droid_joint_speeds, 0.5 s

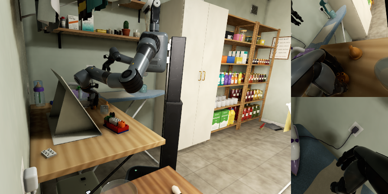R joints 4 62 -17 137 24 -102 87, 471 -331 184, 1 0 -100, 71 -71 0, 43, tips 17 17 123, 26 76 125, 6 76 125, -13 40 66. L joints 9 51 -28 118 80 -73 -57, 417 161 24, 0 -1 -100, 10 99 -1, 28, tips 17 -22 124, 25 -66 125, 6 -67 125, -13 -40 66. Torso joints 780. Base. Camera 35 1207 347, 4 -97 -23, -100 -5 5

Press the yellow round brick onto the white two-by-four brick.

[0.00, 0.00, 0.00, 0.00, 0.00, 0.00, 0.00, 0.55, 0.000, 0.000, 0.000, 0.000, 0.000, 0.000, 0.000, 0.000, 0.000, 0.000, 0.000, 0.000, 0.01, 0.04, 0.05, 0.07, 0.05, -0.04, 0.06, 0.91, 0.005, -0.059, -0.020, -0.001, 0.029, -0.011, 0.000, 0.025, -0.010, 0.000, 0.000, -0.006, 0.000, 0.000, 0.000, 0.000]
